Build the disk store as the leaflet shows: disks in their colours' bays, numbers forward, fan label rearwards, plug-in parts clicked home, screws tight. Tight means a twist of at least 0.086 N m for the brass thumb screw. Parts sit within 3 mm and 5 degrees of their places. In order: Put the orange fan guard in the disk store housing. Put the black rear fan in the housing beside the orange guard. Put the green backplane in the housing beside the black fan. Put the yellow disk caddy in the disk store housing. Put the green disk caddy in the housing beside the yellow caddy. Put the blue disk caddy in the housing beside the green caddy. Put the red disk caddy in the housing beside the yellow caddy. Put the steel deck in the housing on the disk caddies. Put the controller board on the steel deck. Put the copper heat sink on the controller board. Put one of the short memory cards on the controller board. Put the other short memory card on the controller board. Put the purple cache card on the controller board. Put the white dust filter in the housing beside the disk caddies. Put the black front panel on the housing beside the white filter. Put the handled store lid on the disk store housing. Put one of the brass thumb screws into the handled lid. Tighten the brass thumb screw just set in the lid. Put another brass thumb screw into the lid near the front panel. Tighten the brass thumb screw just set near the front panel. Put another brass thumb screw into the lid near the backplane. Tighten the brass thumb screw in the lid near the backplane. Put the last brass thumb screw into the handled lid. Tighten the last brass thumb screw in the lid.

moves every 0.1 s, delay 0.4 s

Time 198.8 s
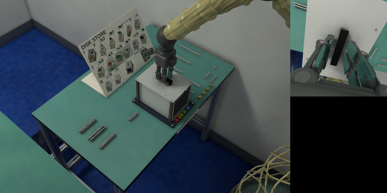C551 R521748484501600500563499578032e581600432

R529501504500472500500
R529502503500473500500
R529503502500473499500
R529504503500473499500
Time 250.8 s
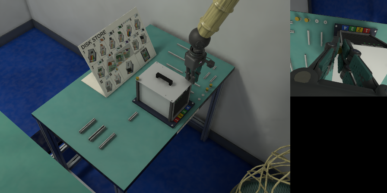C551 R553750482500600501425500434009e605583476

R499504501
R499504500
R499504499
hold
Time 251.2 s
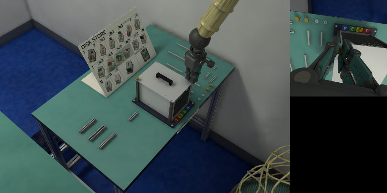C551 R553750482500600500425500434009e605583476

R500504499
R501504499
hold
hold
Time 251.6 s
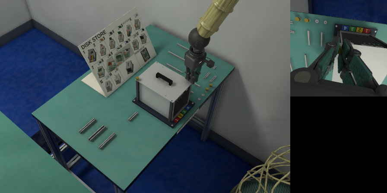C551 R553750482500600501425501434009e605584476

R500505500
hold
hold
hold
